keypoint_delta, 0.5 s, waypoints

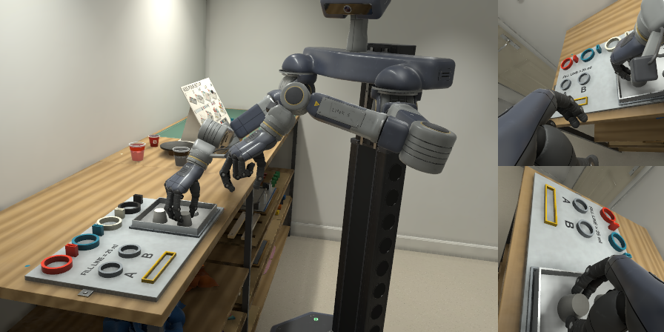R -156 496 1155, 0 100 0, -69 0 -73, 26, tips 15 23 124, 24 64 125, 6 65 125, -10 42 56, -22 41 51. L 1 366 1052, 0 100 1, 97 0 24, 46, tips 15 -16 124, 24 -78 126, 7 -77 125, -10 -41 66, -22 -39 59. Base. Camera 538, 1 29 96, 100 -4 0

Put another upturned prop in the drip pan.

R500500500506500506494500494t500495500i500505500m500505500r500500500l501500501 L500499501505501500496500499t500500500i500499500l500500500 B500500500
